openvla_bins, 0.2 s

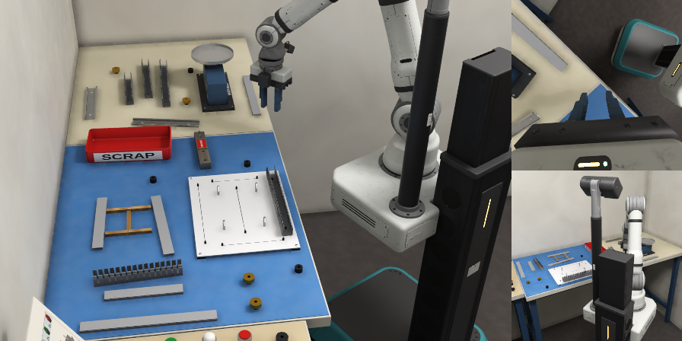R 43 -188 2061, 0 82 57, 85 30 -44, 34. Base. Camera 1959, 0 -82 -57

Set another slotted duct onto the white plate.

129 128 127 128 128 128 78 130 128 129
